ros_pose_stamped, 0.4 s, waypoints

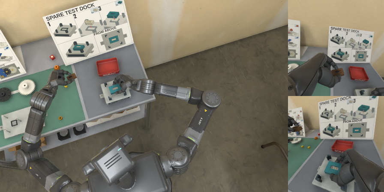R 514 -75 51, -4 69 -72, 100 -1 -6, 21, tips 15 22 124, 15 72 125, 7 45 63, -10 42 56, -22 42 51. L 592 121 178, 16 -69 -71, -98 -21 -1, 8, tips 15 -31 124, 16 -64 125, 6 -45 63, -10 -43 56, -22 -42 51. Base. Camera 0 -53 1304, 32 -11 -94, -33 -94 0
right_pose: {position: {x: 0.5140, y: -0.0748, z: 0.0511}, orientation: {x: -0.665, y: -0.646, z: -0.247, w: 0.282}}
right_gripper: {position: 0.0213}
right_thumb: {thumb_x: 0.0146, thumb_y: 0.0221, thumb_z: 0.1239}
right_index: {index_x: 0.0151, index_y: 0.0721, index_z: 0.1251}
right_middle: {middle_x: 0.0067, middle_y: 0.0447, middle_z: 0.0627}
right_ring: {ring_x: -0.0104, ring_y: 0.0424, ring_z: 0.0559}
right_little: {little_x: -0.0220, little_y: 0.0420, little_z: 0.0511}
left_pose: {position: {x: 0.5916, y: 0.1214, z: 0.1776}, orientation: {x: 0.718, y: -0.582, z: 0.300, w: 0.236}}
left_gripper: {position: 0.0085}
left_thumb: {thumb_x: 0.0150, thumb_y: -0.0309, thumb_z: 0.1237}
left_index: {index_x: 0.0160, index_y: -0.0641, index_z: 0.1250}
left_middle: {middle_x: 0.0064, middle_y: -0.0447, middle_z: 0.0629}
left_ring: {ring_x: -0.0105, ring_y: -0.0430, ring_z: 0.0556}
left_little: {little_x: -0.0220, little_y: -0.0418, little_z: 0.0511}
base: {forward: 0.0000, left: 0.0000, turn_left: 0.000}

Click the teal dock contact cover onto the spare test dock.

right_pose: {position: {x: 0.5140, y: -0.0748, z: 0.0475}, orientation: {x: -0.666, y: -0.656, z: -0.249, w: 0.255}}
right_gripper: {position: 0.0064}
right_thumb: {thumb_x: 0.0196, thumb_y: 0.0649, thumb_z: 0.1051}
right_index: {index_x: 0.0224, index_y: 0.0266, index_z: 0.1032}
right_ring: {ring_x: -0.0106, ring_y: 0.0426, ring_z: 0.0556}
right_little: {little_x: -0.0216, little_y: 0.0419, little_z: 0.0510}
left_pose: {position: {x: 0.5914, y: 0.1216, z: 0.1778}, orientation: {x: 0.718, y: -0.582, z: 0.300, w: 0.236}}
left_gripper: {position: 0.0000}
left_thumb: {thumb_x: 0.0169, thumb_y: -0.0488, thumb_z: 0.1178}
left_index: {index_x: 0.0182, index_y: -0.0468, index_z: 0.1188}
left_middle: {middle_x: 0.0063, middle_y: -0.0447, middle_z: 0.0628}
left_ring: {ring_x: -0.0107, ring_y: -0.0433, ring_z: 0.0553}
left_little: {little_x: -0.0214, little_y: -0.0411, little_z: 0.0512}
base: {forward: 0.0001, left: 0.0002, turn_left: 0.000}
